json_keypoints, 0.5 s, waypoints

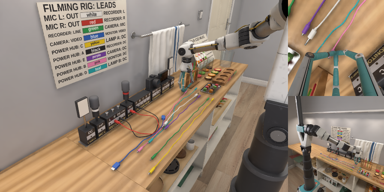R 534 -585 17, 0 0 -100, 99 14 0, 0, tips 0 -5 199, 4 2 200, -4 2 200. Base. Camera 48 555 600, 52 -72 -46, -81 -59 0
{"arm": {"points": [534.5, -585.4, 136.6, 524.1, -586.2, 16.7, 543.9, -583.5, 16.6], "thumb": [0.0, -4.8, 198.6], "index": [3.9, 2.1, 200.1], "middle": [-3.9, 2.1, 200.0]}, "base": [0.0, 0.0, 0.000]}

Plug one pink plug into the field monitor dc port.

{"arm": {"points": [534.9, -584.6, 129.4, 512.9, -587.2, 9.5, 556.2, -581.3, 9.4], "thumb": [0.0, 11.1, 192.3], "index": [-19.2, -10.9, 188.7], "middle": [19.1, -11.0, 188.4]}, "base": [-0.1, 0.0, 0.000]}
